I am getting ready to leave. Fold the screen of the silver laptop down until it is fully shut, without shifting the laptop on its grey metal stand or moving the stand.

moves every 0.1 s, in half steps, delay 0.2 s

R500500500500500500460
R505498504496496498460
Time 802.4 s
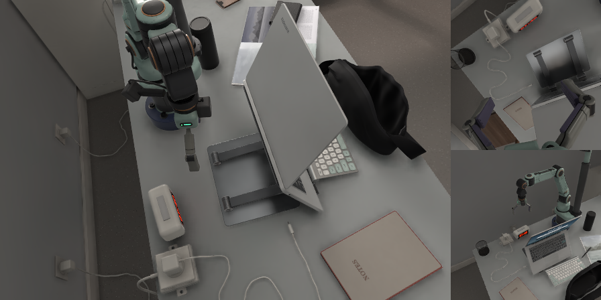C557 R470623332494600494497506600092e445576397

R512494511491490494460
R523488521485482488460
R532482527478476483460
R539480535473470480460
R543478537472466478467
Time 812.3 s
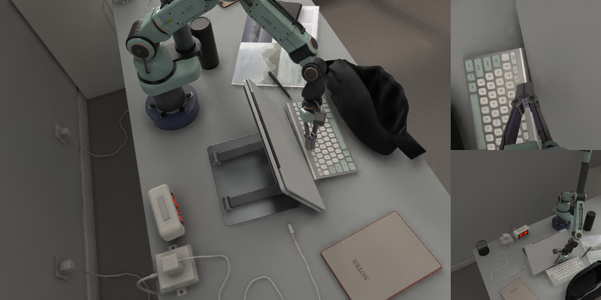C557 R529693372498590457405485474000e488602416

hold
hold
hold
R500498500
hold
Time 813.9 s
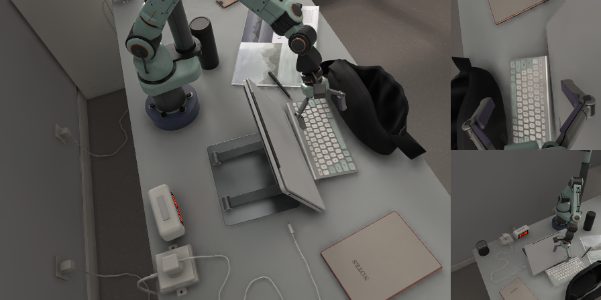C557 R535669373524589462408509463092e474585416

hold
hold
hold
hold
hold
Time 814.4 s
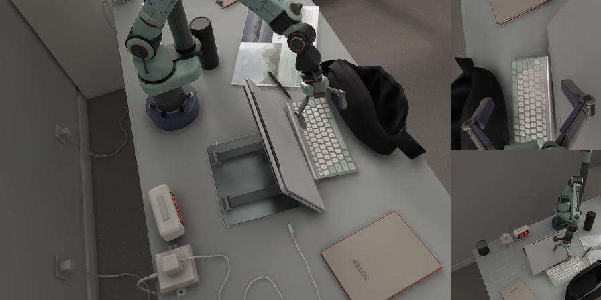C557 R535669373525589462408510463092e473584416

hold
hold
hold
hold
hold
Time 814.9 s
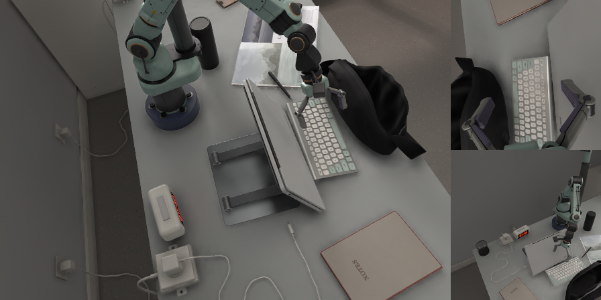C557 R535669373525589462408510463092e473584416

done
